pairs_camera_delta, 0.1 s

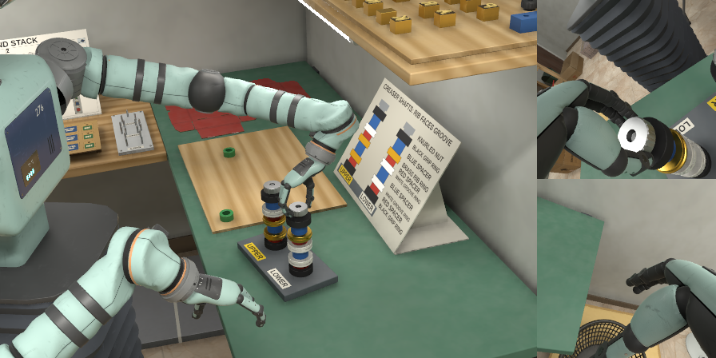R -63 211 1083, 10 65 76, 99 1 -13, 81, tips 13 -10 103, 18 89 104, 3 90 105. L 62 60 1481, 6 87 49, 85 -30 44, 35, tips 12 -13 104, 20 -60 105, 5 -61 106. Base. Camera 1765, -6 -87 -49

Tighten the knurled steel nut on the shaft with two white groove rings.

R: position x=+0 y=+0 z=+0 rotation rx=-0.1 ry=+0.0 rz=+0.0 thumb thumb_x=+0 thumb_y=+0 thumb_z=+0 | L: position x=+0 y=+0 z=+0 rotation rx=-0.6 ry=-10.0 rz=-5.6 grip=+2 thumb thumb_x=+0 thumb_y=+2 thumb_z=+0 index index_x=+0 index_y=+0 index_z=+0 middle middle_x=+0 middle_y=+0 middle_z=+0 | base forward=+0 left=+0 turn_left=+0.0
